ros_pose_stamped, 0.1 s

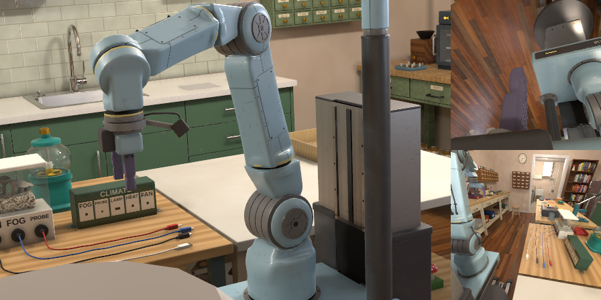R 427 169 327, 1 0 -100, -5 -100 0, 72. Camera 774 1333 653, -40 -89 -23, -90 42 -6
pose: {position: {x: 0.4269, y: 0.1689, z: 0.3272}, orientation: {x: -1.000, y: 0.025, z: -0.003, w: 0.000}}
gripper: {position: 0.0720}

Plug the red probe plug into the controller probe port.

pose: {position: {x: 0.4141, y: 0.1362, z: 0.3142}, orientation: {x: -0.994, y: 0.112, z: -0.007, w: 0.000}}
gripper: {position: 0.0670}
